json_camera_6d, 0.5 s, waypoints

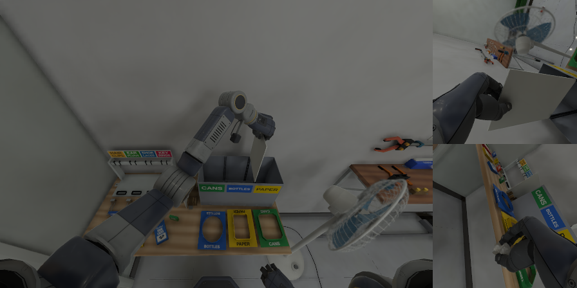R 210 548 596, 0 37 93, -79 -58 23, 14, tips 16 27 125, 21 55 126, 4 57 126, -13 51 123, -28 51 109. L 187 -30 607, 16 31 94, -96 -18 22, 0, tips 16 -43 124, 22 -55 126, 4 -53 125, -12 -50 121, -28 -51 109. Base. Head 0 42. Camera 1649, 0 -74 -67
{"right": {"position": [0.210, 0.548, 0.596], "rotation": [-0.619, 0.729, -0.292, -0.786, -0.575, 0.227], "gripper": 0.014, "thumb": [0.016, 0.027, 0.125], "index": [0.021, 0.055, 0.126], "middle": [0.004, 0.057, 0.126], "ring": [-0.013, 0.051, 0.123], "little": [-0.028, 0.051, 0.109]}, "left": {"position": [0.187, -0.030, 0.607], "rotation": [-0.235, 0.934, -0.270, -0.959, -0.178, 0.219], "gripper": 0.000, "thumb": [0.016, -0.043, 0.124], "index": [0.022, -0.055, 0.126], "middle": [0.004, -0.053, 0.125], "ring": [-0.012, -0.050, 0.121], "little": [-0.028, -0.051, 0.109]}, "base": [0.000, 0.000, 0.000], "head": [0.000, 0.734]}

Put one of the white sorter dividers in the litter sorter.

{"right": {"position": [0.209, 0.548, 0.596], "rotation": [-0.618, 0.730, -0.292, -0.786, -0.575, 0.228], "gripper": 0.000, "thumb": [0.015, 0.032, 0.124], "index": [0.021, 0.053, 0.125], "middle": [0.004, 0.056, 0.126], "ring": [-0.013, 0.049, 0.122], "little": [-0.028, 0.051, 0.109]}, "left": {"position": [0.186, -0.021, 0.617], "rotation": [-0.225, 0.938, -0.262, -0.961, -0.171, 0.215], "gripper": 0.000, "thumb": [0.013, -0.075, 0.105], "index": [0.019, -0.033, 0.114], "middle": [0.005, -0.043, 0.120], "ring": [-0.012, -0.047, 0.120], "little": [-0.028, -0.051, 0.109]}, "base": [0.000, 0.000, 0.000], "head": [-0.002, 0.732]}
